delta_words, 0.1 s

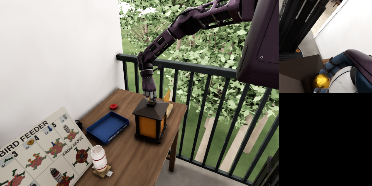R 45 456 672, 0 100 0, 17 0 -98, 22, tips 13 22 104, 20 57 105, 4 56 105, -8 35 48, -18 34 44. Base. Camera 1450, -2 53 85, 100 4 0

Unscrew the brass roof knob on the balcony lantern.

R left 2 near 2 ccw 29 close 15t500519494i499492498m501491497r500500500l500500500 B500500500
